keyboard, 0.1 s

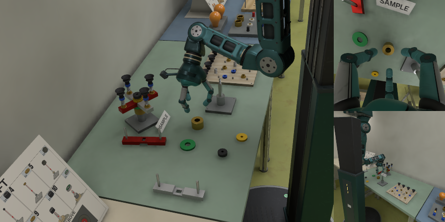R 1 773 1092, -1 100 0, 58 0 82, 64, tips 0 -40 153, 35 20 152, -35 20 152. Base. Camera 877, -7 59 81, 99 12 0

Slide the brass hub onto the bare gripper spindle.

> d1 f9
